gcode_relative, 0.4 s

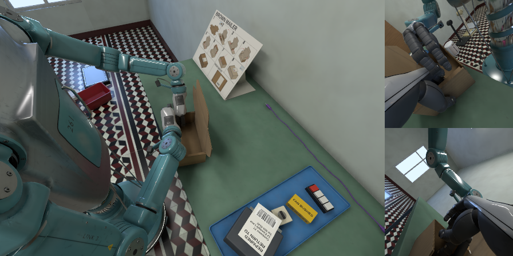R 404 79 885, 25 62 -75, 23 71 66, 22, tips 15 28 124, 21 65 125, 4 65 125. L 455 90 822, 1 6 -100, 26 96 6, 4, tips 15 -42 122, 22 -60 125, 5 -61 124. Base. Camera 279 -422 1467, 26 55 -79, 89 -45 -2

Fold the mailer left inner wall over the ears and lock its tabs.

T1 G91 G1 X-0.9 Y-4.1 Z-21.6 A0.0 B0.0 C-0.5 S21.9
T2 G91 G1 X0.0 Y0.0 Z0.0 A0.0 B0.0 C0.0 S0.6
